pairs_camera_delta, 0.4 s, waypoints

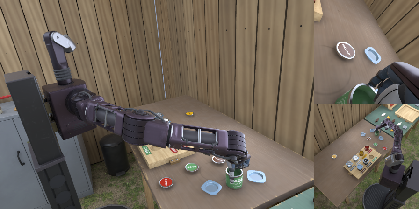R 263 234 706, 12 92 36, 49 -37 79, 38, tips 12 4 105, 12 73 105, 5 36 62, -8 34 56, -18 33 50. Base. Camera 1374, -12 -92 -36

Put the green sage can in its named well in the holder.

position x=+0 y=+2 z=+1 grip=-19 thumb thumb_x=+1 thumb_y=+11 thumb_z=+0 index index_x=+1 index_y=-13 index_z=+0 middle middle_x=+0 middle_y=+0 middle_z=-3 ring ring_x=+0 ring_y=+0 ring_z=-3 little little_x=+0 little_y=+0 little_z=-2 | base forward=+0 left=+0 turn_left=+0.0
